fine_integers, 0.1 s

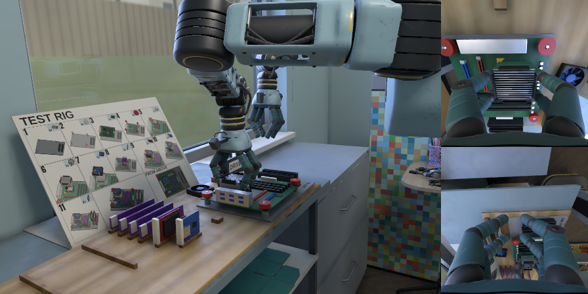R 505 -189 135, 0 13 -99, -100 2 0, 17, tips 19 -17 131, 19 16 132, -19 17 131, -19 -17 131. L 454 73 64, -1 0 -100, 100 0 -1, 48, tips 19 32 130, 19 -33 131, -19 -32 130, -19 33 131. Base. Camera -4 783 342, 56 -80 -22, -82 -56 -5
50466,-18873,13527,-21256,21778,1452,1715,1850,-1698,13064,1857,1637,13160,-1857,1716,13124,-1857,-1704,13125,45393,7253,6399,-22203,-22146,73,4830,1908,3183,12980,1857,-3267,13078,-1857,-3192,13034,-1857,3264,13081,0,0,0

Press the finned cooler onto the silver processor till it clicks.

50560,-18851,13487,-21272,21794,1450,1687,1840,-1641,13146,1857,1600,13094,-1857,1759,13133,-1857,-1695,13130,45352,7284,5567,-22175,-22108,103,3355,1808,-816,11080,1857,2493,9180,-1857,2510,9233,-1857,-2462,9281,-3,4,1
